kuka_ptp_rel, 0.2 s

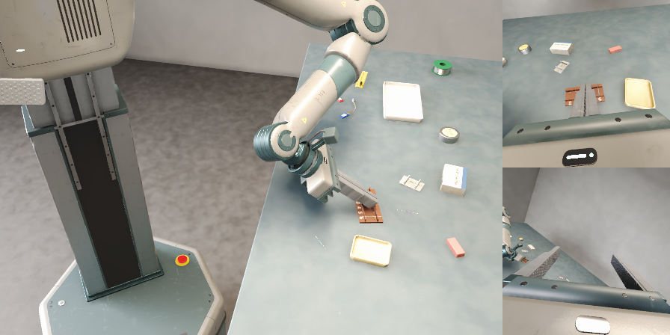R joints 51 25 -9 118 -92 70 -32, 604 -72 563, 33 94 -7, 88 -28 39, 128. L joints 22 62 -69 125 2 -109 -52, 413 515 27, 33 72 -61, 91 -41 0, 1. Torso joints 839. Camera 1009 -31 806, -68 31 -67, 42 91 -1

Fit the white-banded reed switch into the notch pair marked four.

L: PTP_REL {A1 -0.15, A2 -0.13, A3 -0.10, A4 -0.34, A5 -0.18, A6 0.25, A7 0.12}
L: GRIP(0.7)
